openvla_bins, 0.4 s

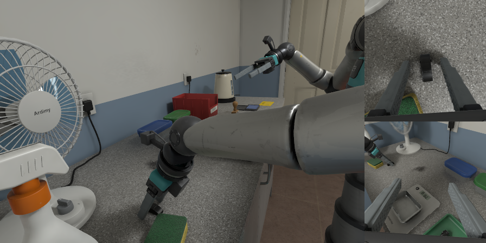R 243 -179 774, -83 51 -23, -34 -14 93, 80. L -72 197 465, -37 76 54, 55 -29 78, 52. Camera 341, -7 -95 -30

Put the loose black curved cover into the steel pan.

128 128 128 128 128 128 255 128 128 128 128 128 128 40
